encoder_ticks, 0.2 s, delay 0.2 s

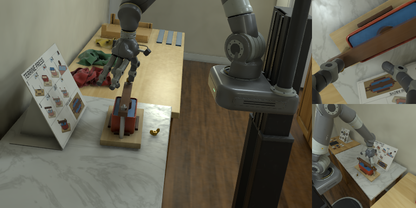R joints 46 24 38 122 -35 48 -63, 492 -101 1020, 0 0 -100, 55 84 0, 73, tips 0 -51 174, 30 125 157, 0 46 177, -30 125 157. Torso joints 840. Base. Camera 499 1676 1654, -7 -92 -38, -99 4 11
2571,2317,2475,3432,1655,2594,1326,73,0,-51,174,30,125,157,0,46,177,-30,125,157,840,0,0,2048

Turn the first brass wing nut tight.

2602,2356,2494,3387,1610,2623,1141,70,0,-48,174,30,124,157,0,46,177,-30,125,157,840,0,0,2048
